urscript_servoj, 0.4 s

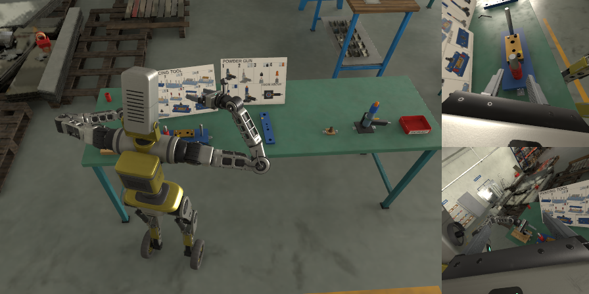R joints 25 80 28 130 -41 59 10, 289 -182 501, 37 91 -20, 83 -42 -36, 110. L joints 51 71 -74 127 96 -32 120, 360 112 117, 22 -78 -59, -95 -2 -32, 48. Torso joints 469. Base. Camera -762 -533 1518, 60 14 -79, 22 -98 -1
servoj([0.4434, 1.3889, 0.4892, 2.2655, -0.7082, 1.0259, 0.1830]) # right
rq_move(0) # right
servoj([0.8907, 1.2443, -1.2902, 2.2227, 1.6797, -0.5543, 2.1004]) # left
rq_move(143) # left
set_torso([0.469])
set_base([0.000, 0.000, 0.0000])

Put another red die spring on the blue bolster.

servoj([0.8670, 1.2420, -1.2632, 2.2280, 1.6538, -0.5652, 1.2581]) # left
set_base([0.000, 0.000, 0.0001])
